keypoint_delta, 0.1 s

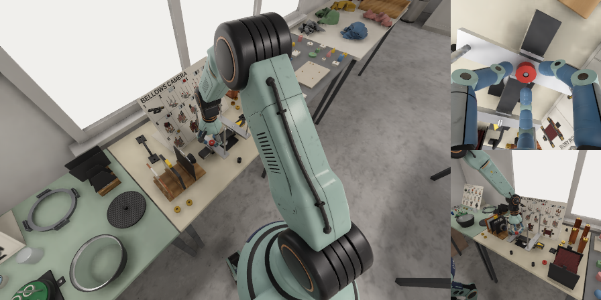R -62 679 515, 0 100 1, -64 -1 77, 39, tips 0 -28 146, 24 13 146, -24 14 146. Base. Camera 771, 0 83 56, 100 0 0

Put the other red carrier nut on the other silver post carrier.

R500459500503500497497500503t500498500i501500500m499500500
